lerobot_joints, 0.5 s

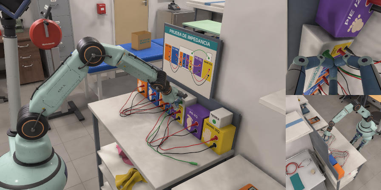R joints 8 30 87 46 22 136, 687 -34 1007, 63 17 -76, -78 9 -62, 3, tips 0 -8 129, 9 5 133, -8 5 133. Torso joints 258. Camera -59 -963 1677, 44 77 -47, 87 -49 1
{"j1.pos": 8.1, "j2.pos": 30.1, "j3.pos": 87.1, "j4.pos": 45.8, "j5.pos": 22.2, "j6.pos": 135.8, "grip.pos": 2, "thumb_x.pos": 0.0, "thumb_y.pos": -8.2, "thumb_z.pos": 129.4, "index_x.pos": 9.0, "index_y.pos": 5.4, "index_z.pos": 133.0, "middle_x.pos": -8.4, "middle_y.pos": 4.6, "middle_z.pos": 133.3, "t1.pos": 257.8}

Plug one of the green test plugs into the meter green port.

{"j1.pos": 8.1, "j2.pos": 29.4, "j3.pos": 88.6, "j4.pos": 47.8, "j5.pos": 21.4, "j6.pos": 133.6, "grip.pos": 0, "thumb_x.pos": 0.0, "thumb_y.pos": -9.3, "thumb_z.pos": 130.6, "index_x.pos": 1.2, "index_y.pos": 0.9, "index_z.pos": 128.1, "middle_x.pos": -0.6, "middle_y.pos": 0.2, "middle_z.pos": 128.3, "t1.pos": 257.8}
